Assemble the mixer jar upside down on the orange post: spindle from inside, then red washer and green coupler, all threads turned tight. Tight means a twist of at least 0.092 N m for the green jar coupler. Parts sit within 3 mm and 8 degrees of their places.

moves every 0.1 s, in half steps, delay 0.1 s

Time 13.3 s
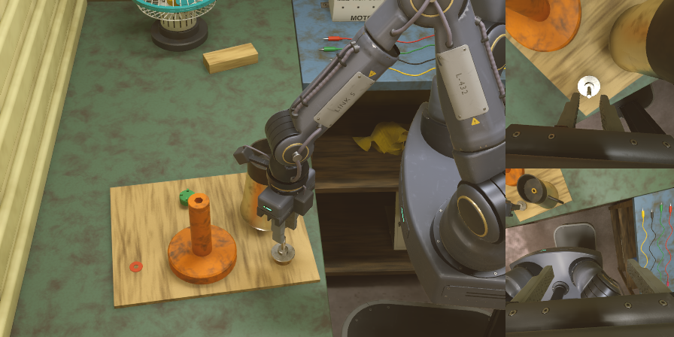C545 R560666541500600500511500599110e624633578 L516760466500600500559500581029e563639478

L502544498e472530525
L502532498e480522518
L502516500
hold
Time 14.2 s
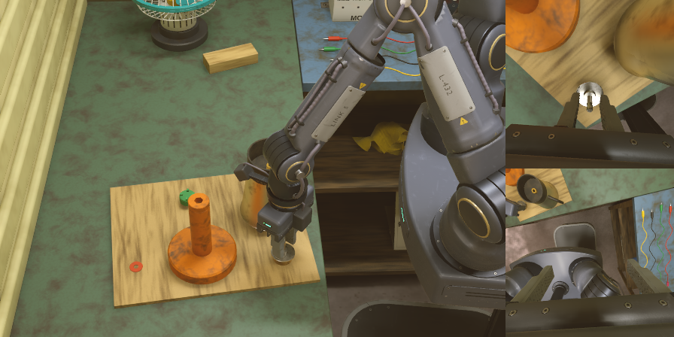C545 R559666542500600500511500599110e624633578 L517767466500600500559500581028e559644482

hold
hold
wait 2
L502474498e522496516
L500448498e544488519
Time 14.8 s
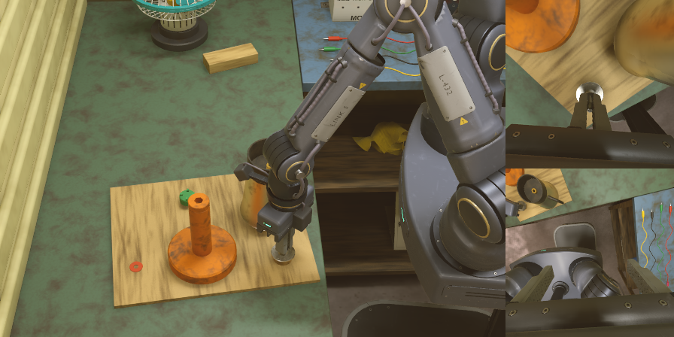C545 R559666541500600500511500599110e624633578 L517767466500600500559500581007e561644483

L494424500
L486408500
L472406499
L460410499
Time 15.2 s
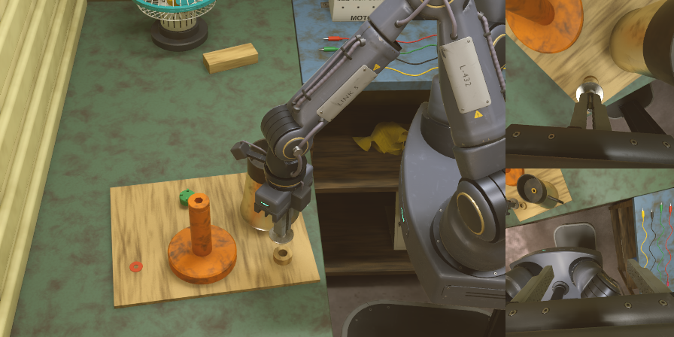C545 R560666542500600500511500599110e624633578 L515752466500600500559500581007e570640483

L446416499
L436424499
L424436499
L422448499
